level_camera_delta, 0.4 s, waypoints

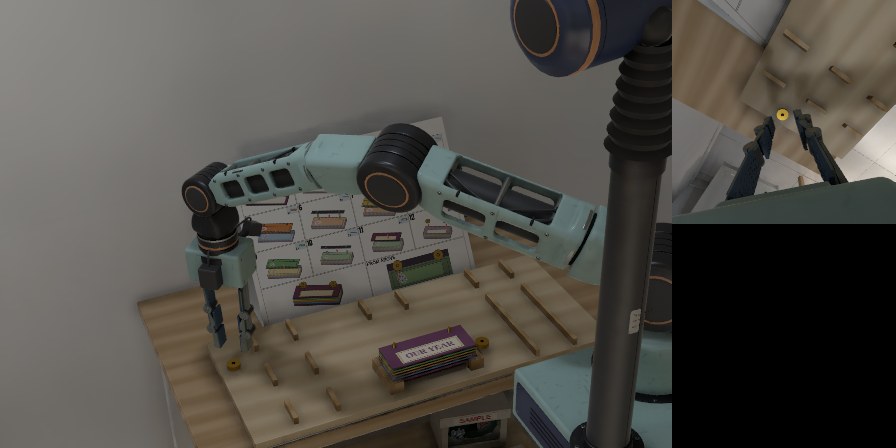R -225 1128 1469, 2 100 0, 94 -2 -35, 36. Base. Camera 1214, -3 53 85, 100 5 0

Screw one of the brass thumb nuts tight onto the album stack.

R498514500500457501500 B499500500
